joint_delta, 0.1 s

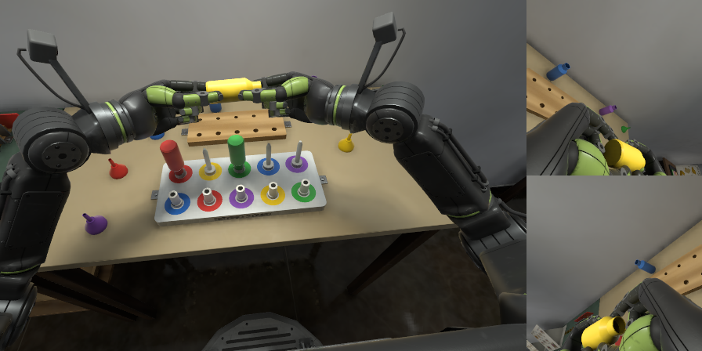R joints 38 38 -30 126 61 -49 109, 454 -18 240, -1 100 1, 94 1 -34, 18, tips 15 22 125, 15 66 126, 7 44 66, -10 42 59, -21 41 54. L joints 32 33 -20 128 61 -56 106, 451 34 243, 2 -100 1, -94 -2 34, 17, tips 15 -24 125, 15 -69 125, 7 -43 74, -10 -40 66, -22 -39 60. Torso joints 345. Base. Camera 96 -8 485, 60 -6 -80, -10 -99 0

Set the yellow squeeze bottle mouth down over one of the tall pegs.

R500500500500500500500485t501507499i501494499m500500500r500500500l501500500 L500500500500500500500484t501489497i502513497m500500497r500500497l501499498 B500500500
